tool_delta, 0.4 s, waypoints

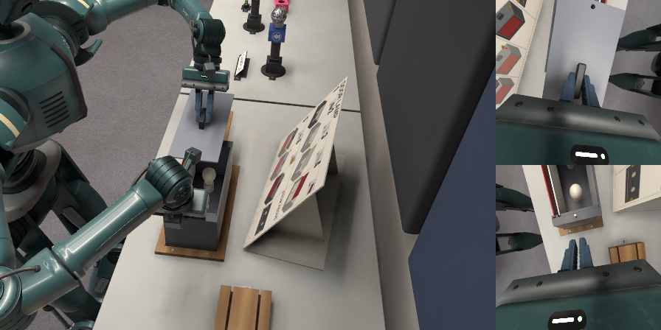R -92 752 654, 4 92 40, 99 0 -11, 6. L -73 745 986, -5 91 -40, -99 0 12, 14. Base. Camera 927, 4 67 74, 100 -5 0

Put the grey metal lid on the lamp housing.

R500500500500500500502 L597486546500500500487 B500500500
